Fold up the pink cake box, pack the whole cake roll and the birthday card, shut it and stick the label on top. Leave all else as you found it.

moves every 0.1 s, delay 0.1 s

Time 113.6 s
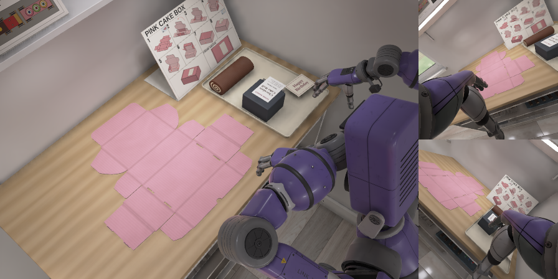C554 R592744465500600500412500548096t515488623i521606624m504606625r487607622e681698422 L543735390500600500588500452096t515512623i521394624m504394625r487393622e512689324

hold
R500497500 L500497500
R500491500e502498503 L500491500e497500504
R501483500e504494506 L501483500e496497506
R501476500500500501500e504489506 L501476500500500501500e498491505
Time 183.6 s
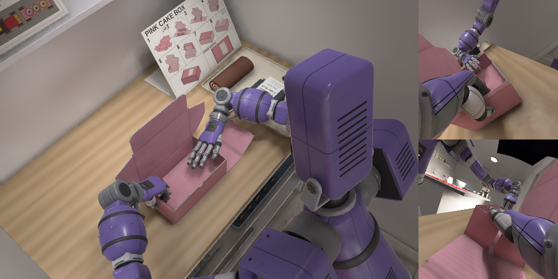C554 R494794440495587450451454426029t551605574i527644597m504654602r482645597e565748449 L453783395505600507434509426015t515468624i523438625m506438625r489458559e457737308

hold
Lt503473489i498514495m499515493r500500499
hold
Lt503472488i497515494m500516492
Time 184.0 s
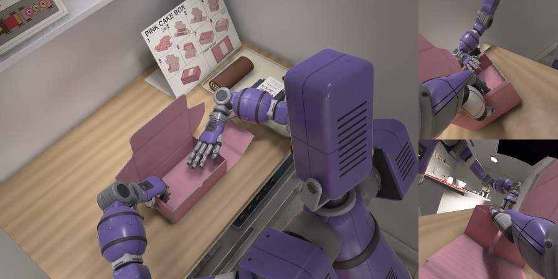C554 R494794440495587450451455426029t551605574i527644597m504654602r482645597e565748448 L452783395505600508433509426014t515467624i524438625m506439625r489458558e457737308

Lt503471487
L499500500501499499500
L499500500502499498500t503469486i498516494m498517491r500500499
L498500499503500496500
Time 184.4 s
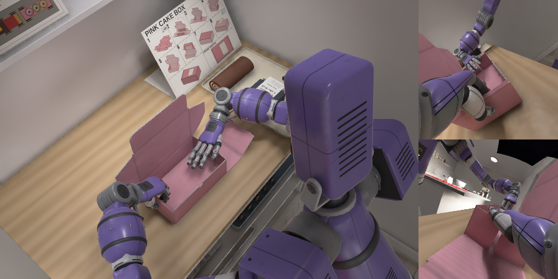C554 R494794440495587450451454426029t551605574i527644597m504654602r482645597e565748449 L452783395506599508434510426013t515467624i523439625m508439625r489458557e457737308

L498500499505500495500t504468485i497517494m498518491
Rt500500501 L498501499507500494500t504467484i497517493m498519490r500500499
L498501499507500493500
L498501498507500493500
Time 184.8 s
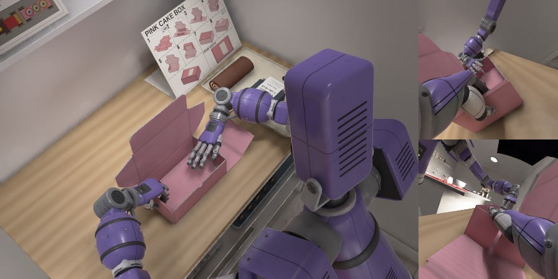C554 R494794440495587450451455426028t552605574i527644597m504654602r482645597e565748449 L452783395512598516435520427012t516467624i524440625m511440625r489457556e458739306

Rt499499501 L498502498507500493500e502504495
Rt498500501 L498502498506499493500
Rt499499501 L498503499504499495500
hold
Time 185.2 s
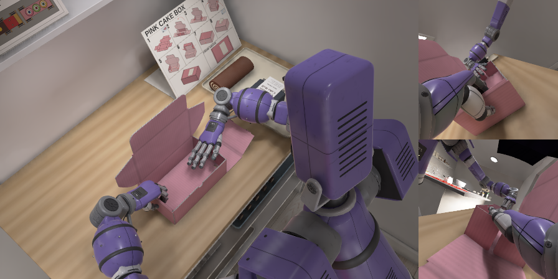C554 R494794440495587450451454426029t551605574i527644597m504654602r482645597e565748449 L452782395520595524437531429012t516467624i524440625m511440625r489456557e459741305

L499503499501500498500
Lt505466483
Rt501500501
Rt502499501
Rt500500501 L499503500t504468485i497515494
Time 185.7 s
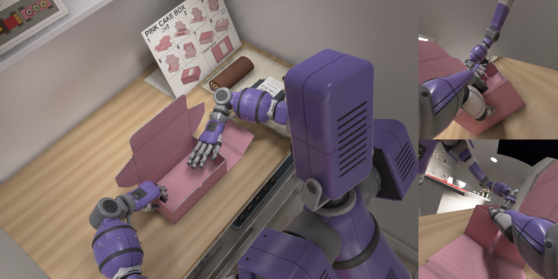C554 R494794440495586450451454426029t552605574i527644597m504654602r482645597e565748449 L452782395520595526437533430012t516467624i524440625m511440625r489456557e459742304

L499503500499499499500t504470487i497513495m494517491
L499503500498499500500t504472488i497512495m494516491
Rt499500500 L500503500496500502500t504474489m496515492
L499503501494500503500t504475490i498511496m500514494
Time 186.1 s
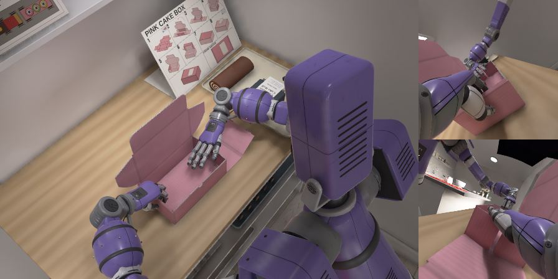C554 R494794440495586450451454426029t552605575i527644597m504654602r482645597e565748449 L452782395519595524436530429012t516466624i523440625m505440625r489456556e459741305

L499503501493499504500t504476490m501513494
L500503501493499505500
L500503501493499505500t504477491
L500503501493500505500t503478491
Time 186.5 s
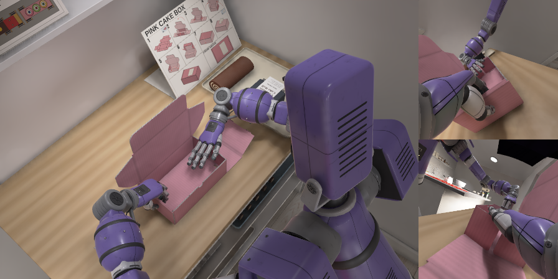C554 R494794440495586450451454426029t551605574i527644597m504654602r482645597e565748449 L452783395511598515435519427010t516466623i523440625m507441624r489457555e458739306

L500503501493500505500i499510497
L500503501493500505500t503479492
L500503501493500505500
L500503501493500505500
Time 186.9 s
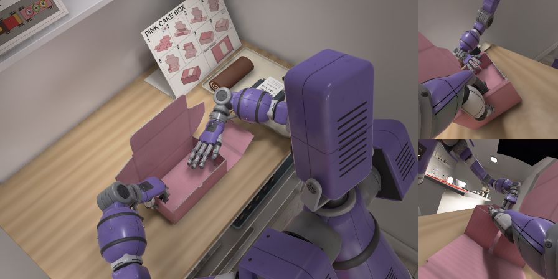C554 R494794440495587450451455426029t551605574i527644597m504654602r482645597e565748449 L452783395504600506434508425008t516465623i524442625m507442623r489457556e457737308

L500503501493500505500i498507497m499510496
L500503500493500505500
L499503500495500504500
L499503500
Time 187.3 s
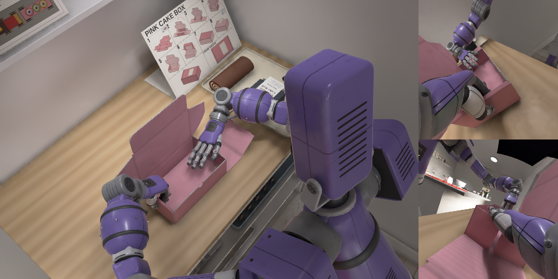C554 R494794440495587450451455426029t551605574i527644597m504654602r482645597e565748449 L452783395497600498434497425008t516465623i523442624m506443623r489457556e456735310

hold
hold
Lt504470486i498511496m499512495
L499503499500500499500t504468484i498512495m499513494
Rt499500501 L498503499502500498500t505467484i498514495m499515494
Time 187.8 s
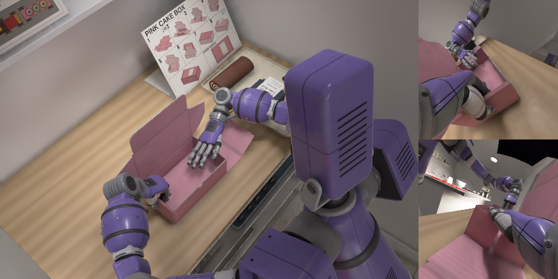C554 R494794440495586450451454426029t551605574i527644597m504654602r482645597e565748449 L452783395496600497434496425007t516465623i523442624m506443623r489457556e456735311

L498502499503500497500
L499502499503499497500
L499503499503500497500t504468483m497516492
L499503499503500497500
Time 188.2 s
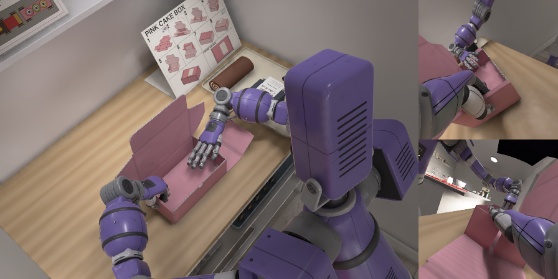C554 R494794440495586450451454426028t551605574i527644597m504654602r482645597e565748449 L452783395500600501434501425006t516464623i524443624m508443624r489457556e457736309

L498502499502500497500
L498502500502500498500m504514493
Rt500499501
hold
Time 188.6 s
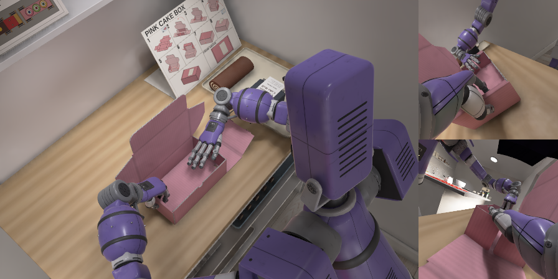C554 R494794440495586450451454426028t551605574i527644597m504654602r482645597e565748449 L452783394504600505433506426006t515464623i523443624m501443624r489457556e457737308

hold
hold
Lt503468484i497514494m502515492
Lt503470485
